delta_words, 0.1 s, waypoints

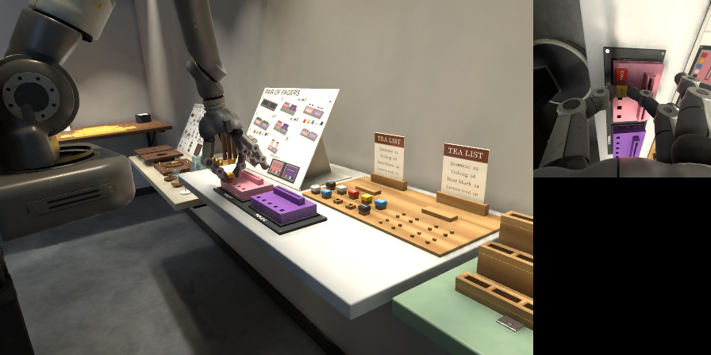R -121 268 982, 10 99 6, 86 -12 49, 15, tips 0 -21 176, 30 95 177, 0 17 178, -30 95 176. Base. Camera 327, -2 29 96, 100 7 0

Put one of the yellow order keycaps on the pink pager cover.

R right 1 down 8 away 1 tipnear 1 tipleft 2 close 14t500507498i500500500m500490497r500500500 B500500500
